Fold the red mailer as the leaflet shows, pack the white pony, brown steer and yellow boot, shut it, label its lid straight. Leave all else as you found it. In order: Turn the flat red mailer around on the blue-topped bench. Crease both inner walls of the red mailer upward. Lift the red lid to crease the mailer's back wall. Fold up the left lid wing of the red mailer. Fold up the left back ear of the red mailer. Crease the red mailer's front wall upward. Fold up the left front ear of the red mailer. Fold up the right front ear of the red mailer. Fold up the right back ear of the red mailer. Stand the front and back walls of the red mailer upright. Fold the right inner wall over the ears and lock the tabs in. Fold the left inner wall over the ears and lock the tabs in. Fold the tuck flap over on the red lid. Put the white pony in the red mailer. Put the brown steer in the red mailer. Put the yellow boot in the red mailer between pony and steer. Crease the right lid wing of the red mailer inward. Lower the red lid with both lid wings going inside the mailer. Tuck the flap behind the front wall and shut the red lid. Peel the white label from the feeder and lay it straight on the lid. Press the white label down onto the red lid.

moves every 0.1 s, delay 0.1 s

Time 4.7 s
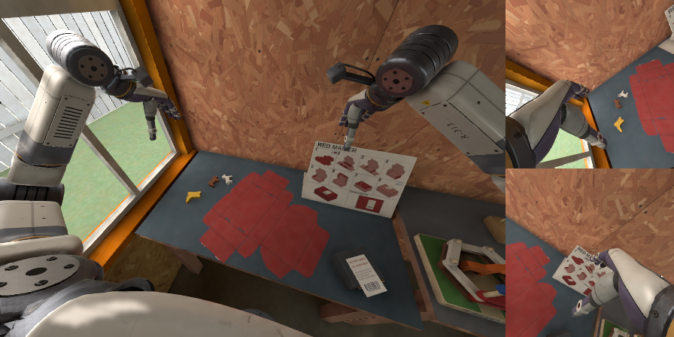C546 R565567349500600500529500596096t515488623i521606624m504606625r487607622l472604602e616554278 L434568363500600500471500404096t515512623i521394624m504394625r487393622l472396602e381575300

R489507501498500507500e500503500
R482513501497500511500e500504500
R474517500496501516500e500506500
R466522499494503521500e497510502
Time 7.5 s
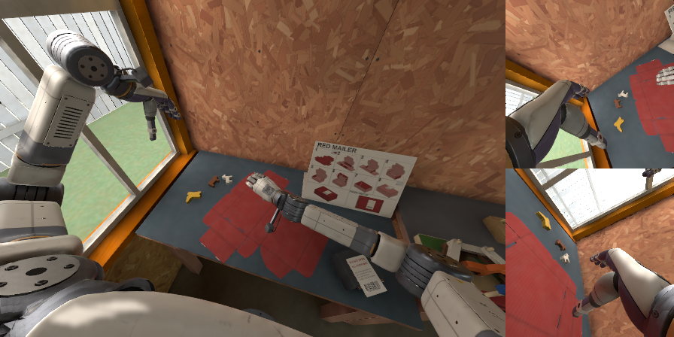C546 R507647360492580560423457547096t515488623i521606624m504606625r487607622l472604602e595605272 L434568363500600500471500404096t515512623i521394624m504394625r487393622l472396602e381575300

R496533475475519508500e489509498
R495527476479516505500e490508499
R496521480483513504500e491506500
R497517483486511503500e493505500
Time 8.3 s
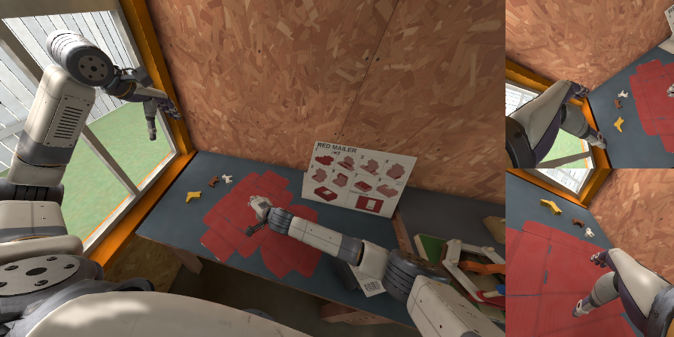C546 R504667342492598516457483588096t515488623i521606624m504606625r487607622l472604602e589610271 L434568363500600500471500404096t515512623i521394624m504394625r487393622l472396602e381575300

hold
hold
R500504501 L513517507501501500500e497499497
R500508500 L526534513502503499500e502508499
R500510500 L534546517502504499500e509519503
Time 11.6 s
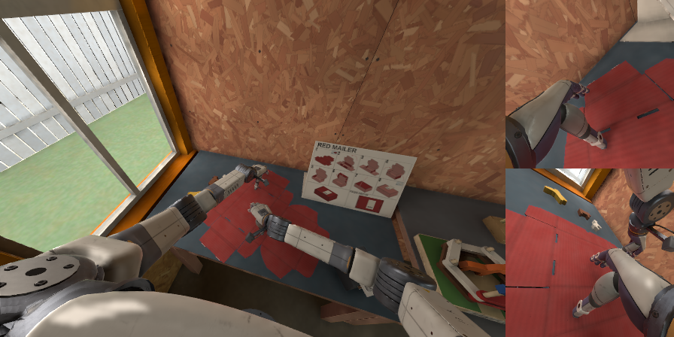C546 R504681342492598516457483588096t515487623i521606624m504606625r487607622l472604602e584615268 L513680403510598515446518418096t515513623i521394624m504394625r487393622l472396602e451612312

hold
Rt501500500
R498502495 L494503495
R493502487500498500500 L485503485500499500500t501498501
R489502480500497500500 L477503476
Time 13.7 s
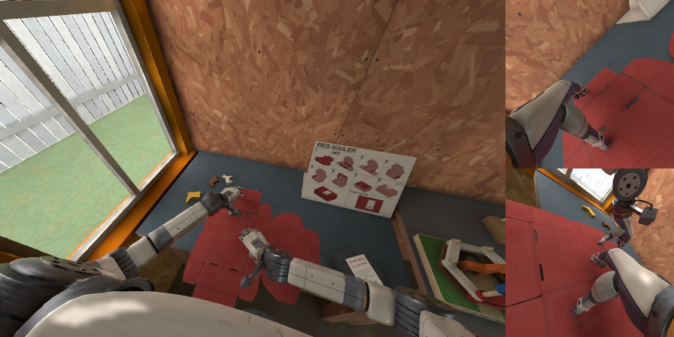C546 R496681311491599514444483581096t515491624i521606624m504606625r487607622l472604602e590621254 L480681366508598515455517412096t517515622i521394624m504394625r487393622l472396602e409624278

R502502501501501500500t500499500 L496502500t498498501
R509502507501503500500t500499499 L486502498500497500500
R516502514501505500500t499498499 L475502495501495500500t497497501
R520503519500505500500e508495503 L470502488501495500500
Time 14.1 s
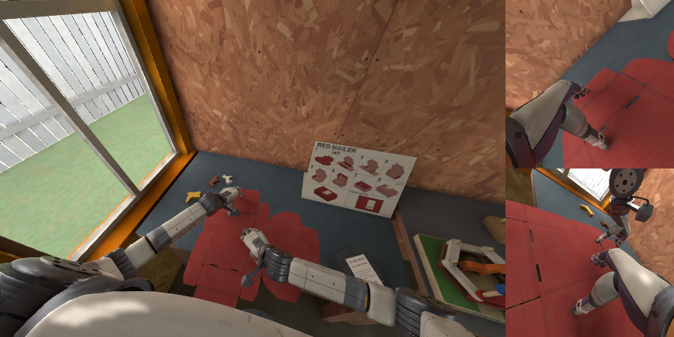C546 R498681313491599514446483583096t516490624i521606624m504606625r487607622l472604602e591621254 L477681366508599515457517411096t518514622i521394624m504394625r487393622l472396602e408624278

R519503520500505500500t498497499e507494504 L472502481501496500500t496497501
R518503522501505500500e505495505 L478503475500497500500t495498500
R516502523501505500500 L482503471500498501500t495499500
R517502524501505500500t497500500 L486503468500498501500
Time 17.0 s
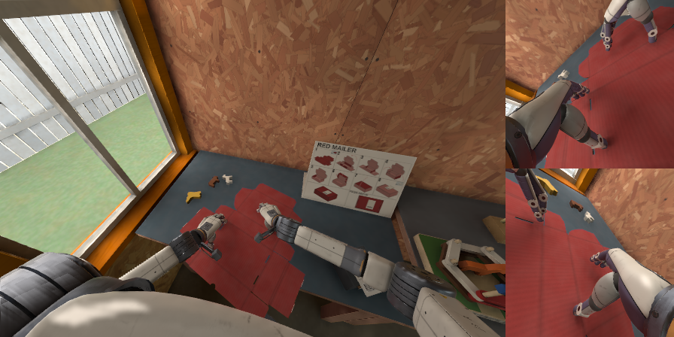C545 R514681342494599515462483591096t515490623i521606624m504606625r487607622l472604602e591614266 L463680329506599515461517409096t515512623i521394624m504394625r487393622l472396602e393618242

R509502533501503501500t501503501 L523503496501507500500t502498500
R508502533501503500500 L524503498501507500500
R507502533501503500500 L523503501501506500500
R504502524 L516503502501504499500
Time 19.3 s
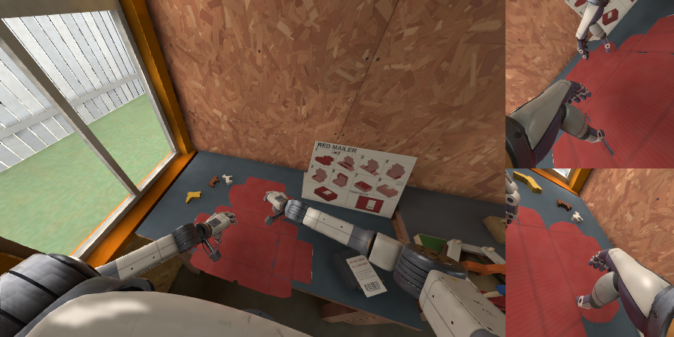C546 R522674354493599516459483589072t516506625i521593625m504594625r488595622l472595607e594605272 L472674327510599513439517423077t516498625i521407625m504406625r488405622l472404606e386612256

R522501464499484500500i500497500m500495500r500495500l500496501 L474501507499523500500t500497500i500503500m500504500r500505500
R519502469499485500500t500508500i500496500m500499500 L478501506499520500500t500496500m500502500
R515501476499488500500t500501500i500499500m500498500 L481500505500516500500t500496500i500503500
R510501484500492500500t500499500 L487500503500510500500t499500500i500501500e497472525
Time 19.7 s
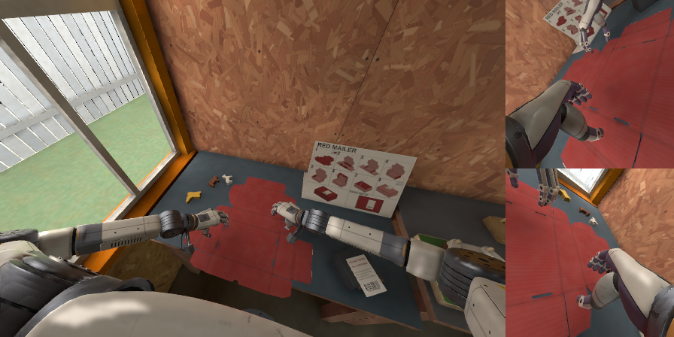C546 R531674339490599513439484578064t515508624i521587625m504587625r488588622l473589609e609597267 L463674330513599509417516447067t515495625i521413625m504412625r488412622l473411609e374589277

R506500489500495500500i500501500 L491500501499507500500t500499500e500481518
R506500490499496500500 L494501499499507500500e501484516
R505500491499496500500 L495500501500506500500e501483516
R506501491500496500500 L493501503500505501500e502489512
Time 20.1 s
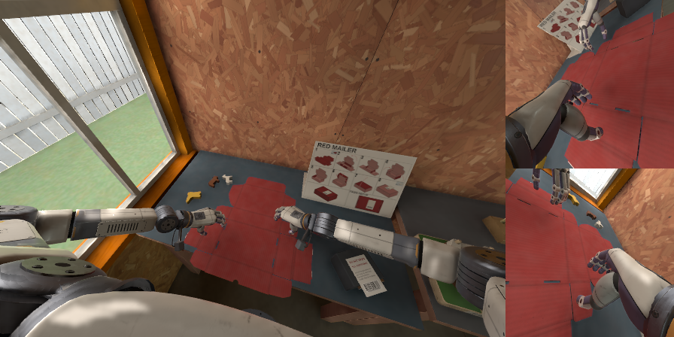C546 R534674333489599512432484572064t515508624i521586625m504587625r488587622l473589609e613592266 L458674330515599507410516459065t515493625i521414625m504413625r488413622l473411609e374580286

R506501491500496500500 L492501503500505501500e500497502
R506501491500496500500 L493500501499506500500
R505500491500496500500 L494500500500507500500
R505500490499496499500 L494500501500506500500
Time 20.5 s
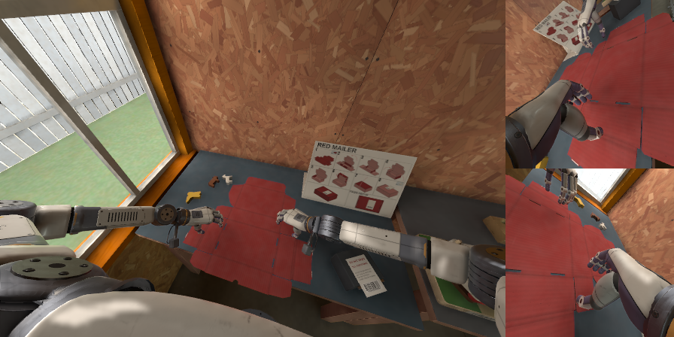C546 R537674330489599512428484568064t515507624i521586625m504587625r488587622l473589609e615589266 L455674332514599506407515465065t515493625i521414625m504413625r488413622l473411609e374577288

R506500488499494499500 L493501502500508500500
R514501477500488500500 L483501504499516500500
R523502461500482500500 L473501507499525501500
R530501452499478499500 L467501509500531501500
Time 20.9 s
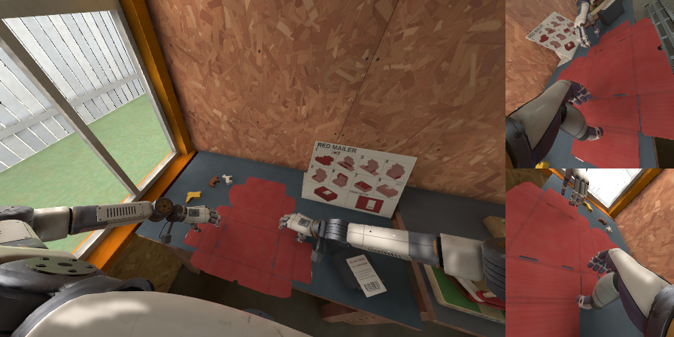C546 R540675322488599510421484559064t515507624i521586625m504587625r488587622l473589609e618582267 L450675332515599503403515481065t515493625i521414625m504413625r488413622l473411609e373579285

R531502451499478499500 L467502509500532500500
R528508457498480499500 L471508507499529500500
R522514464498484500500e499489504 L476514506499523501500
R513512479499490500500 L486512503500514501500
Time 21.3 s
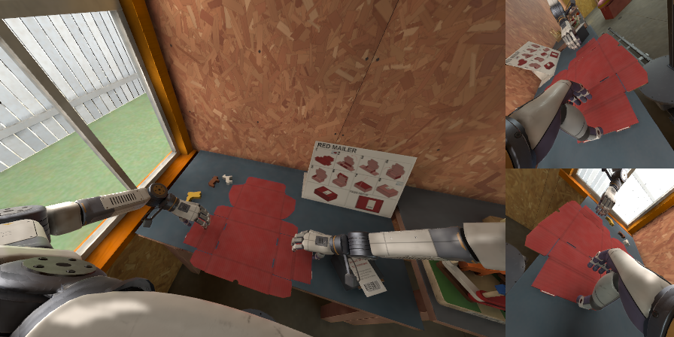C546 R551676306487599506408485537064t515507624i521586625m504587625r488587622l473589609e620565271 L439676335515599498403515517065t515493625i521414625m504413625r488413622l473411609e377584288

R505507490
hold
hold
hold
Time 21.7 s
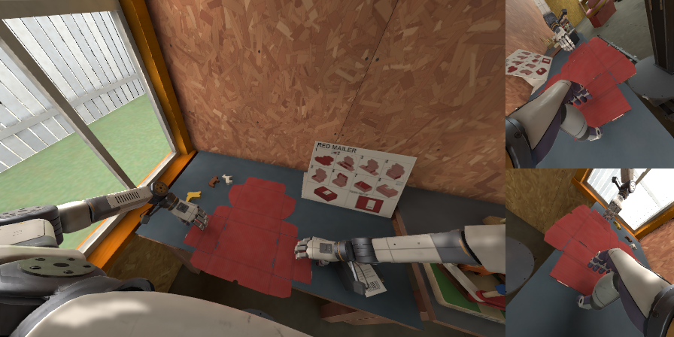C546 R554679300486599505405485529064t515507624i521586625m504587625r488587622l473589609e620566271 L435679336514599496405514529065t515493625i521414625m504413625r488413622l473411609e379587290

hold
R499504502 L501504500
R497507503 L502508500
R494508503 L505509499
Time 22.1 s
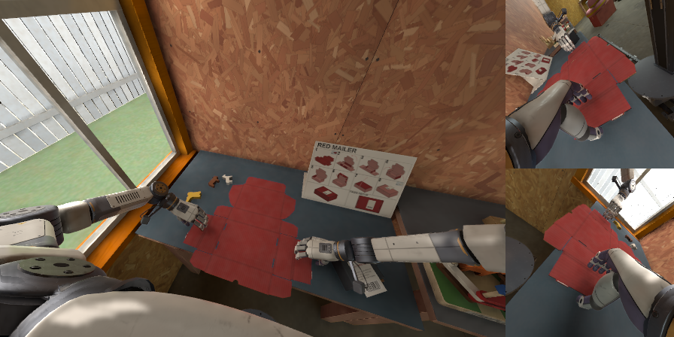C546 R553680301487599504405486529064t515507624i521586625m504587625r488587622l473589609e620566271 L436680336514599496405514529065t515493625i521414625m504413625r488413622l473411609e379587290

R493506503 L507506498
R491504503 L509503497
R488501503 L511502496e501500503
R486501503 L513502496
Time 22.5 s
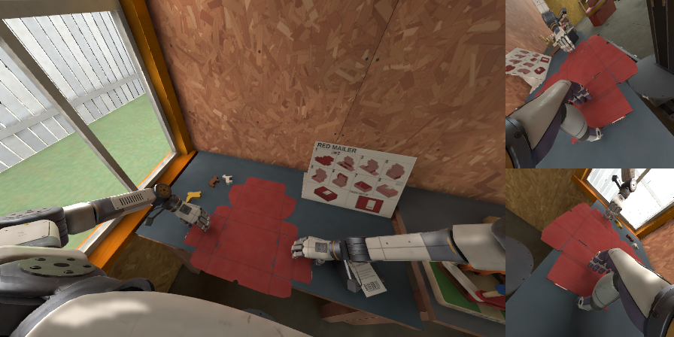C546 R551682302487599504405486529066t515505624i521586625m504587625r488587622l473589609e618569273 L438681336513599496405514529066t515495624i521414625m504413625r488413622l473411609e380589290

R488501504 L512502497
R492501503t501506501 L509501498t500494500
R496500502t501508501 L506500498t500491500
R498496501500499501500t501510501 L503497499t500489500
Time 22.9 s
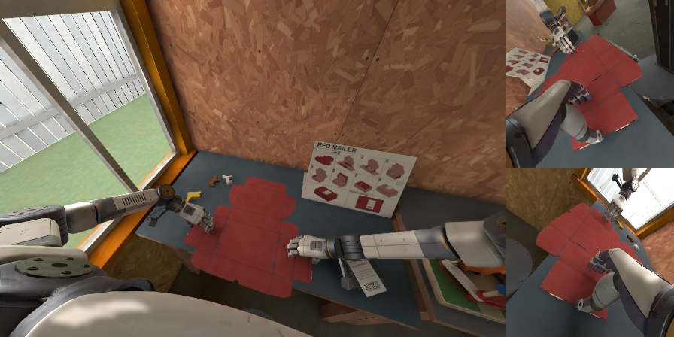C546 R547681303488599504405487529071t515500624i521586625m504587625r488587622l473589609e617569274 L442681335513599497405513529071t515499624i521414625m504413625r488413622l473411609e381589291

R498492501t501512501 L503492499t500489501
R496487501t501513501 L504487499t500488501
R495483500t500514500 L505484498t500487500
R493481501t500515500 L507482498t500485500
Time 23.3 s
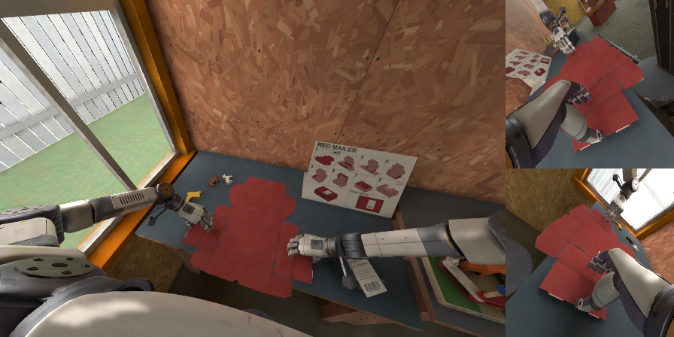C546 R547678303487599504405487529071t515500624i521586625m504587625r488587622l473589609e617567274 L442678334513599496405513529071t515499624i521414625m504413625r488413622l473411609e379587290

R492480502t500517500 L509481497t501484500
R489480503t501518500 L512480496t501483500
R485481504t501519500 L515481495t501482500
R481482505t501519499 L519483495t501481500
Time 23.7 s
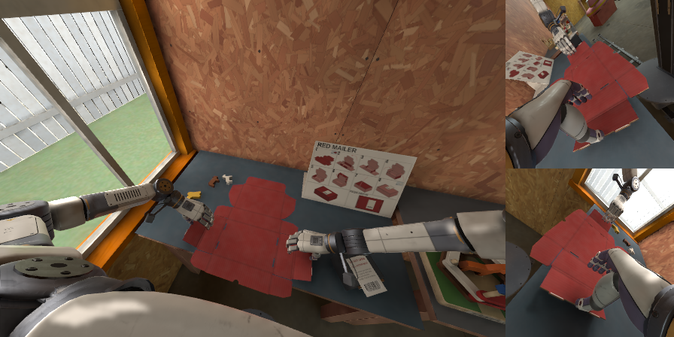C546 R545672303488599504405487529070t515502624i521586625m504587625r488587622l473589609e617561275 L444671334513599497405513529070t515499624i521414625m504413625r488413622l473411609e377583290

R482486505t501519499 L518487495t501481500
R498497500t501519499 L502498499t501481499
R517509495t502516499 L483509505499500499500
R531515491 L471516509
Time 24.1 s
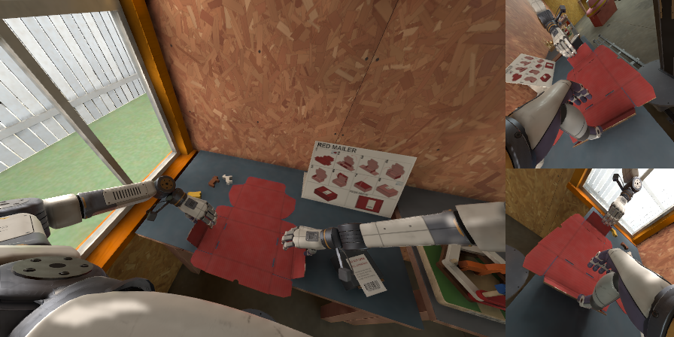C546 R540666305488599504405487529062t514510624i521586625m504587625r488587622l473589609e616558277 L448666333512599497405513529063t515491624i521414625m504413625r488413622l473411609e376581290

R532515491t502509500e514507483 L471515509t501491500
R522509493t501497501 L480509505t500503501
Rt499488501 L490503502t499512501
Rt499487501 Lt499512500
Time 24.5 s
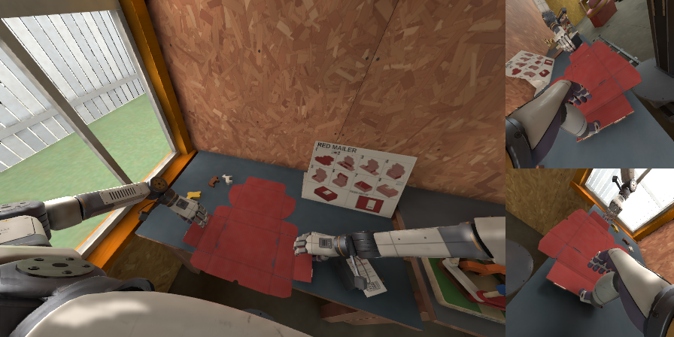C546 R552671301487599504405486528053t516518624i521586625m504587625r488587622l473589609e621560271 L437671335513599496405514529053t515482624i521414625m504413625r488413622l473411609e376582289

Rt499491500 Lt500509500
hold
hold
R498491500500502500500t500494500i500506500m500506500r500506500l500503500 L500487504495496500500t500506500i500494500m500495500r500495500l500498500
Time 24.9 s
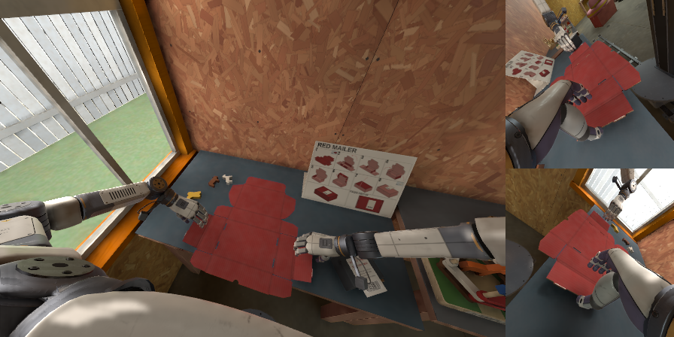C546 R552671301487599504405486528064t515507624i521586625m504587625r488587622l473589609e621560271 L437671336513599496405514529064t515493625i521414625m504413625r488413622l473411609e377583289

R495483500500504500500t500482499i500517499m500518500r500518500l500512496 L500477510490491500500t500517499i500483500m500483500r500484500l500489496
R489485499500508499500t500482499i500518499m500519500r500515500l500513495 L499476517485485501500t500518499m500481500r500481500l500488495e503494509
R484495497499512499500r500510499l499511495 L500485519482482501500l500491495
R481501497498515499500r500505499 L500490521479479501500i500496499l499494497
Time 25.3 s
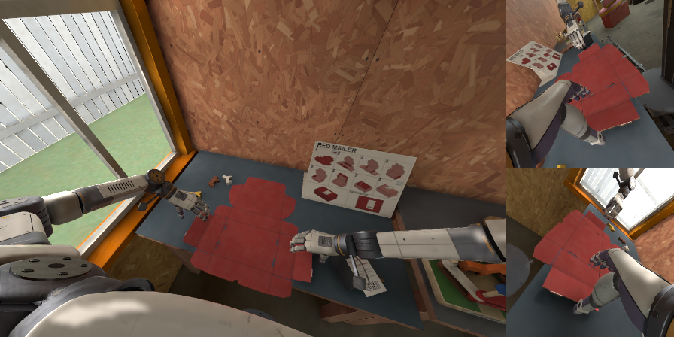C546 R549667301488599505407487535096t515490624i521604624m504604626r487603622l472601604e623558269 L437664340514598483402516513096t515510624i521397625m504396626r487396622l473400605e377581291

R481502498499515500500 L500491521479479501500m500499500
R481501497499515500500r500502500 L499491521479479501500t500501500
R481501497499515499500 L499491520479480501500
R480501497499515499500 L499491520480480501500
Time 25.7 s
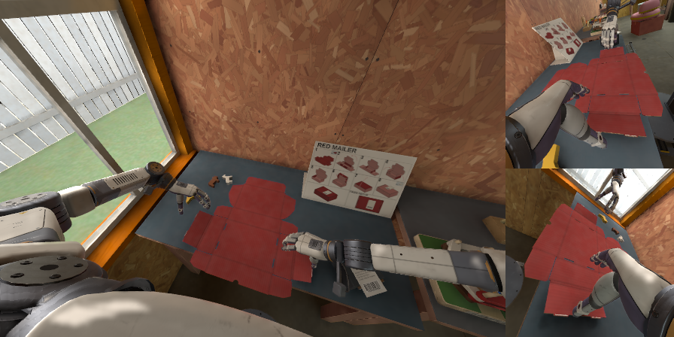C546 R541667300489599505417489554096t515488623i521606624m504607625r487607621l472604602e627572258 L437660347521590461403514480096t515512623i521395625m504393626r487393622l472396602e381584295

R480502498499516499500 L500492520480480501500
R480502498499516499500 L501495520480479501500
R480502498499516499500 L505498520479479500500
R479502497500515499500 L508502519479479501500
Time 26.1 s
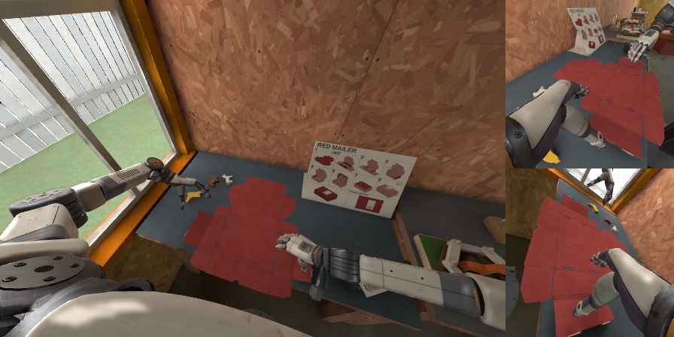C546 R533668299492600505430491571096t515488623i521606624m504607625r487607621l472604602e625588250 L438657354534576445413503451096t515512623i521395625m504393626r487393622l472396602e385586300

R479503498500515499500 L511504518479480501500
R478504498499515499500e480530500 L513506518479479501500e514506511
R478506499499516499500e477529502 L513506517479480501500
R477507499499516499500e474530502 L512506517480479501500
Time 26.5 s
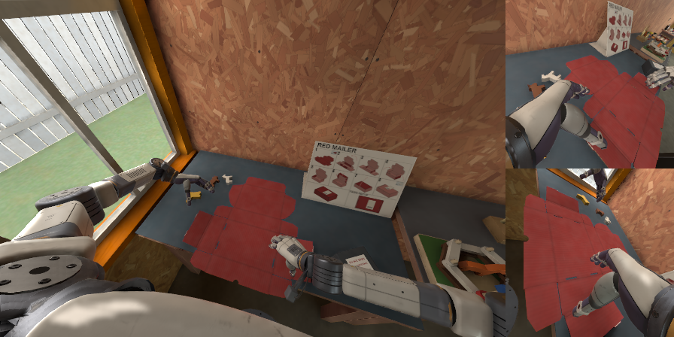C546 R525669298495600505447493584096t515488623i521606624m504607625r487607621l472604602e618600248 L443657361550559437430485430096t515512623i521395625m504393626r488393622l472396602e391590304

R476507499499515499500e472529501 L513506517480479501500
R477507499499515499500e470528502 L512507516480479501500
R477507499499515499500e469527501 L513506516479480501500
R477508499499515499500e467526501 L513506516479480501500
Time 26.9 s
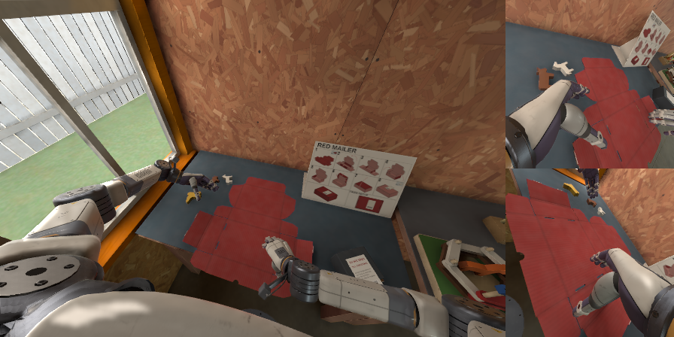C546 R516672298497600504466495594096t515488623i521606624m504607625r487607621l472604602e607612249 L449659368567542439452462421096t515512623i521395625m504393626r488393622l472396602e396592307

R476508499499516499500e465524501 L514505516479479501500
R476508499499516499500 L513506515480479501500
R476508499499515499500 L513506514480480500500e506506501
R477508499499515499500 L513505515480480500500e506506501
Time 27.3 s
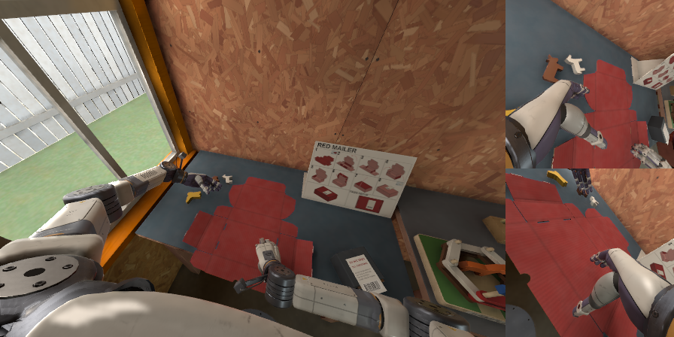C546 R507675298499600503487497599096t515488623i521606624m504607625r487607621l472604602e594621249 L455661374582527450474439425096t515512623i521395625m504393626r488393622l472396602e399593309

R479507499499514499500 L512505514480480501500
R486505499500509499500 L508503510487487501500
hold
hold
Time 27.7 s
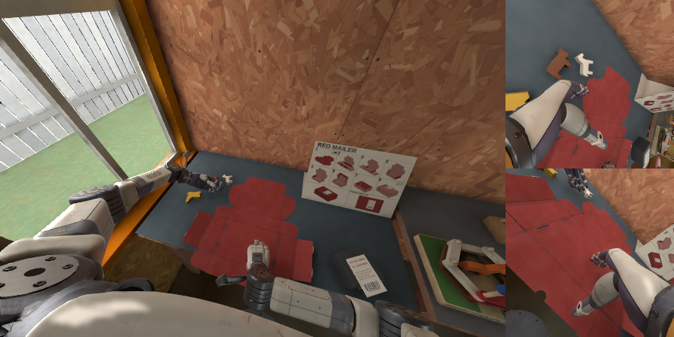C546 R500677297500600502503498600096t515488623i521606624m504607625r487607621l472604602e581628249 L459662380592518464490424436096t515512623i521395625m504393626r488393622l472396602e401595309

R501500500500500500500
hold
hold
hold
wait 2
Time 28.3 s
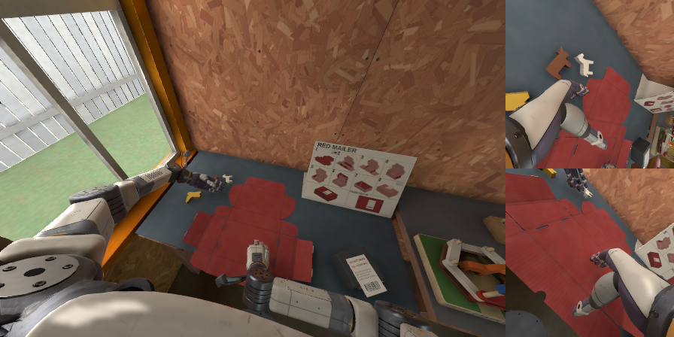C546 R500677298500600502503498600096t515488623i521606624m504607625r487607621l472604602e580628249 L459662380592518464490424436096t515512623i521395625m504393626r488393622l472396602e401595310

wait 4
R499509500 L500500499
R499517499501500500500
R498515496506500498500 L499500499
R498505495513500496500
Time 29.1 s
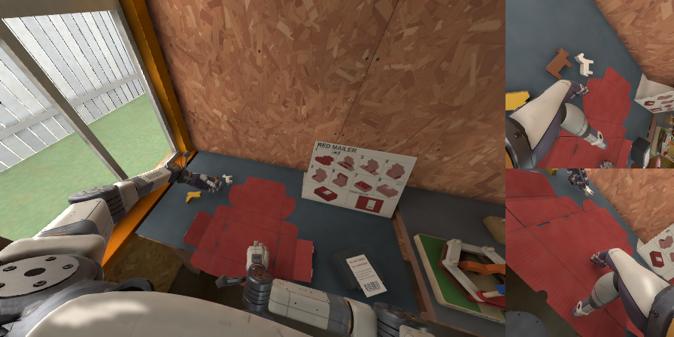C546 R500682297501600503503497600096t515488623i521606624m504607625r487607621l472604602e579628248 L459662379592518464490424436096t515512623i521395625m504393626r488393622l472396602e401595309

R498498494517500495500e495503493
R499498494519500495500t501500500e495503494
R499499494519500495500
R499500494517500495500
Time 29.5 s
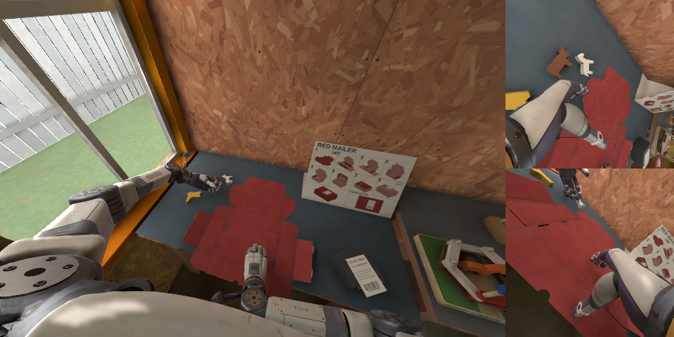C546 R499681296506597522502478597096t514488623i521606624m504607625r487607621l472604602e578630245 L459662379592518464490424436096t515512623i521395625m504393626r488393622l472396602e401595310

R499502497512501495500
R499504499506501495500t501500500 L501500500
R500505501503501496500 L505500499
R501505501502501496500t502501500 L511500497
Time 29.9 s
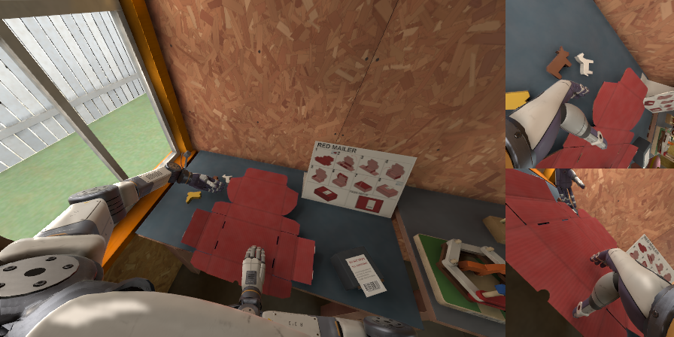C546 R499681295513592538500462592096t514487622i521606624m504607625r487607621l472604602e574632243 L459662379592518464490424436096t515512623i521395625m504393626r488393622l472396602e401595310

R501504501 L521500494
R501502501502501499500 L530500491
Rt502502501 L536500490
R501502501500500500500t502503501 L535500491
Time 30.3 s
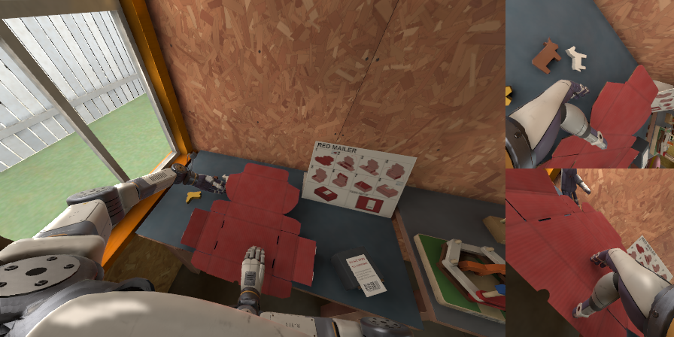C546 R499682296516590539501460592096t515487622i521606624m504607625r487607621l472604602e573632243 L468662377592518464490424436096t515512623i521395625m504393626r488393622l472396602e400595309

R501502503495500502500t502504501 L524498496
R502501504490499504500t502504501 L511496503
R502500505487499506500t502504501e511495507 L504495508
R502500506486499507500 L503494507
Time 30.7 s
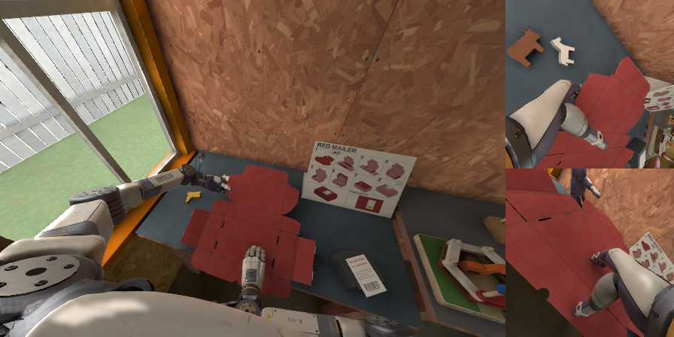C546 R499682296513594531501468595096t516489623i521606624m504607625r487607621l472604602e574632243 L476661376592518464490424436096t515512623i521395625m504393626r488393622l472396602e401595309

R502502506484500506500m500499500 L501492502502500500500
R502505505482500506500t500503500 L498489495505501500500
R502507505482500505500t499502500 L496488491506501500500i500499500
R502509504482500505500m500496501 L495486489507502499500e481488491
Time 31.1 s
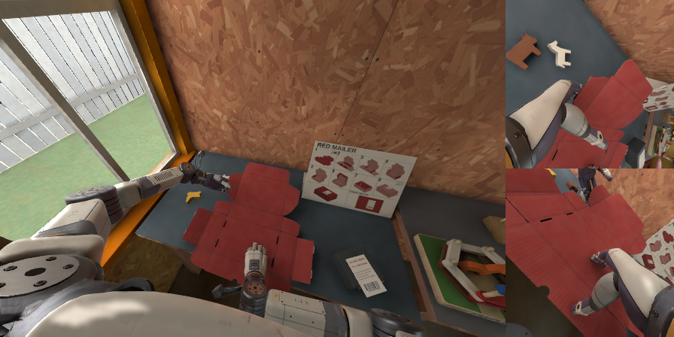C546 R499682297504599510503490599096t517491623i521606624m503609624r487607621l472604602e577630246 L476658375591519464489426433096t515512623i521394624m504393626r488393622l472396602e400594309

R502508503487500503500t499502500 L494481484510503499500e475486486
Rm502495502 L493476478515503499500e468483479
Rt499498500 L491476471518503500500i501501501
Rt499496500m502495502 L490481468520503500500
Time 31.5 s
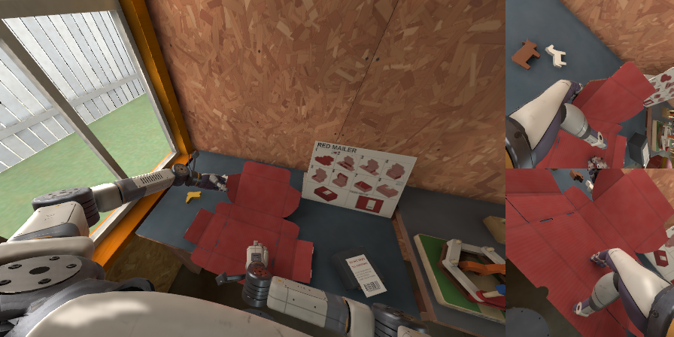C546 R499683298500600499503501600096t516492623i521606624m503608624r487607621l472604602e578629247 L474650368591524465486438423096t515512623i520393623m504393626r488393622l472396602e390589303

Rm502495503 L490487465520504500500i501502501
Rt500498500 L490490465520504499500i501502501
Rm502494503 L490493465520503499500
L490496465520502499500i501502501e482501462
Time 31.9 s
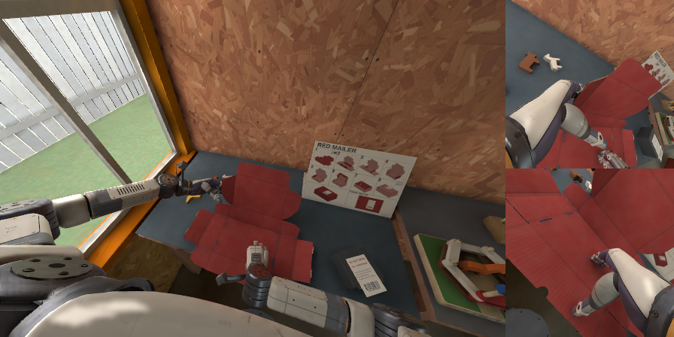C546 R500682298500600500503500600096t515488623i521606624m504607625r487607621l472604602e578629248 L469645355589533469483461410096t515512623i521393624m504393626r488393622l472396602e378584291

L490500465520502500500e486507459
L490503465520502500500e489511456
Rm502494502 L490506464520502499500e493518450
L490507464520502499500i501503501e500527441
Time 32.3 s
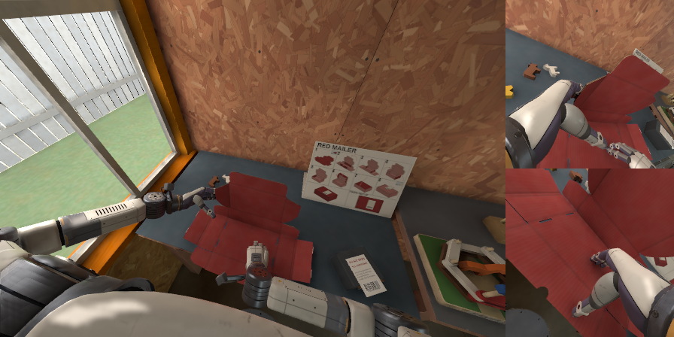C546 R500682298500600500504500600096t515488623i521606624m504607625r487607621l472604602e578629248 L465645342589541477481487403096t515512623i521393624m504393626r488393622l472396602e372585276

L490511464521501500500e510537430
L490515465521500500500e522543424
L489521464521499500500e534545423
Rm501496502 L490524465520499499500
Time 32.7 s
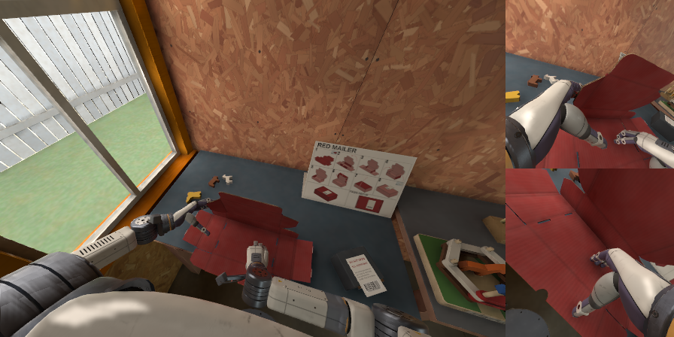C546 R500682298500600500504500600096t515488623i521606624m504605625r487607621l472604602e579629248 L460650329589545489481515403096t515512623i521394624m504393626r488393622l472396602e374597250

L492528465519499499500i501503501
L494528469516500499500
L499512489505501500500
Rm501497502 L505490515491502500500e487495517
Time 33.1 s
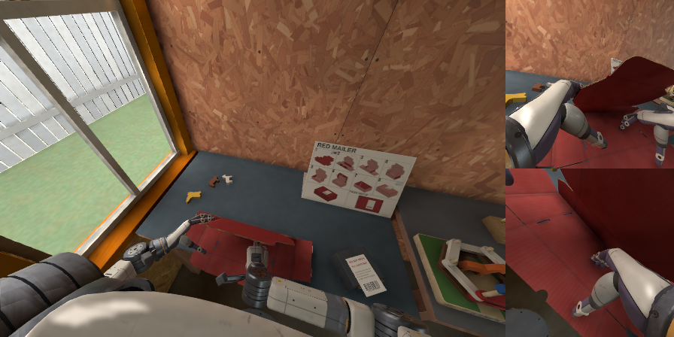C545 R499683298500600500503500600096t515487623i521606624m504605625r487607621l472604602e578629248 L456659316589545502483538409096t515512623i522395624m504393625r488393622l472396602e390611227

L509477533483502501500e469483540
L510477537480501501500i499501500
L510481534480501500500i499500500
L511483534480501500500i499499499
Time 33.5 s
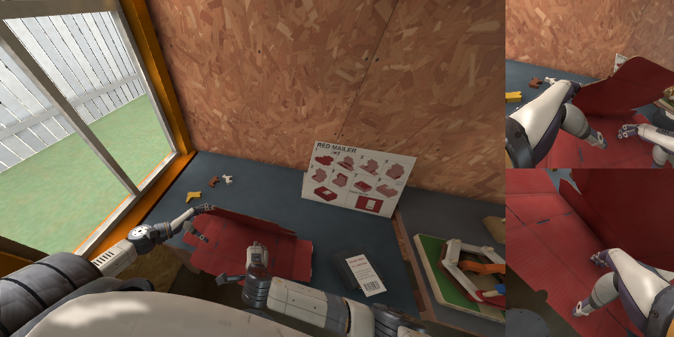C546 R499682298500600500503500600096t515487623i521606624m504605626r487607621l472604602e578629248 L460651327589545490480517404096t515512623i522397625m504393626r488393622l472396602e382606238

Rm500498502 L511487534480500500500
L511491535480499500500i499500500
L511495535480499500500i499503501
L511496535480499500500i499505502
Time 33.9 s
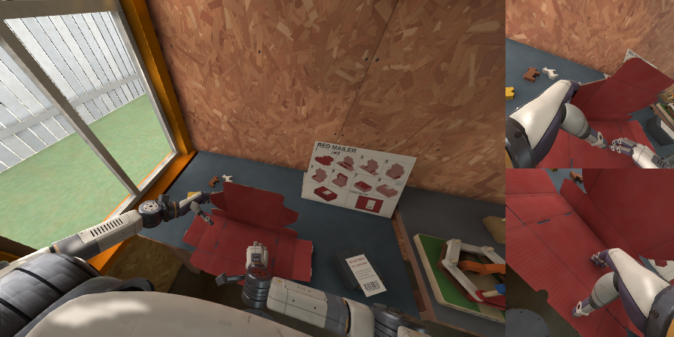C546 R499682298500600500503500600096t515487623i521606624m504606626r487607621l472604602e578629248 L465646339589541478480491402096t515512623i521396624m504393626r488393622l472396602e374595262

Rm500498501 L510498536480498500500i500504501e507486549
L510500535480498500500i500503501
L510504535481498501500i500502500
L510507534481498501500i500496499
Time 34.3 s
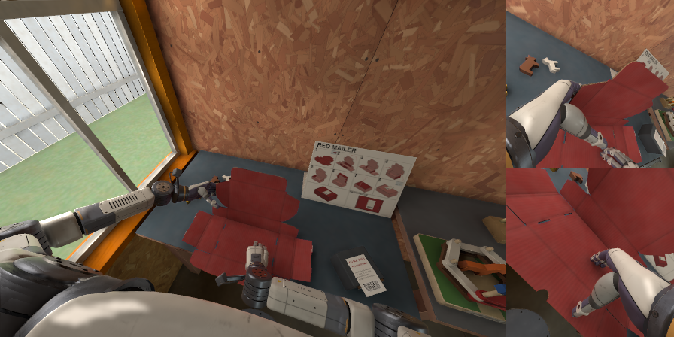C546 R499682298500600500503500600096t515487623i521606624m504606625r487607621l472604602e578629248 L469645353589533469481465408096t515512623i520401626m504393626r488393622l472396602e376590281

L507506524487498501500i501494499
L504503512494499500500i501494499
hold
hold
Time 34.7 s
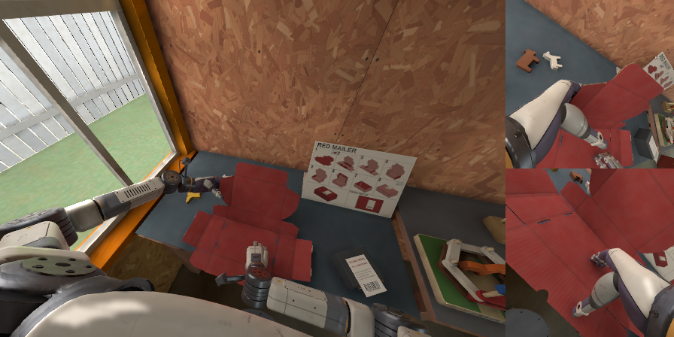C546 R499682298500600500503500600096t515487623i521606624m504606625r487607621l472604602e578629248 L471647360589529466483451414096t515512623i521394624m504393626r488393622l472396602e382592290

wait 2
Li500498499
L500502501
L500502502
hold
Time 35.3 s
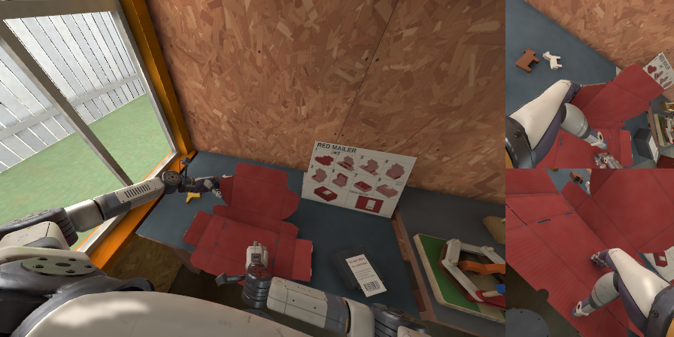C546 R499683298500600500503500600096t515487623i521606624m504607625r487607621l472604602e578629248 L471647360590529466483452414096t515512623i521396625m504393626r488393622l472396602e382592291

hold
Li500497499
hold
hold
hold
